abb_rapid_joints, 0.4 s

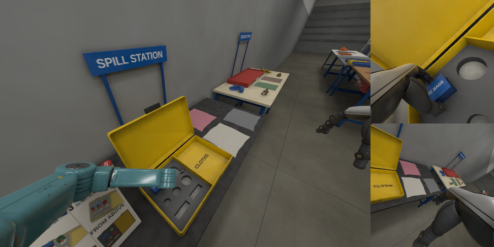R joints 65 71 -28 127 -104 99 -136, 400 -334 468, 0 0 -100, 100 0 0, 96, tips 15 -12 123, 21 106 124, 4 106 125. L joints 52 30 -92 94 24 -97 133, 417 210 53, 1 0 -100, -50 -86 0, 57, tips 15 -11 124, 21 -82 126, 4 -82 126. Torso joints 450. Base. Camera 115 15 701, 79 14 -60, 17 -99 0
T_ROB_R: MoveAbsJ [65.1,71.0,-27.9,126.6,-104.4,99.4,-136.0], vmax, fine, tool0;
T_ROB_R: g_MoveTo 96.0;
T_ROB_R: Set_thumb [15.0,-12.0,123.1];
T_ROB_R: Set_index [21.2,105.6,124.3];
T_ROB_R: Set_middle [4.0,106.3,125.3];
T_ROB_L: MoveAbsJ [51.9,29.6,-91.8,93.7,24.4,-97.3,133.5], vmax, fine, tool0;
T_ROB_L: g_MoveTo 56.7;
T_ROB_L: Set_thumb [15.3,-10.7,124.4];
T_ROB_L: Set_index [20.9,-82.3,125.5];
T_ROB_L: Set_middle [3.9,-82.5,125.7];
Set_torso [449.7];
Set_base [0.0,0.0,0.0];

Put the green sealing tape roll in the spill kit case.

T_ROB_L: MoveAbsJ [55.4,33.6,-88.8,103.5,27.3,-103.6,130.5], vmax, fine, tool0;
T_ROB_L: g_MoveTo 87.5;
T_ROB_L: Set_thumb [15.3,4.1,124.5];
T_ROB_L: Set_index [20.9,-97.5,125.6];
T_ROB_L: Set_middle [3.9,-97.9,125.7];
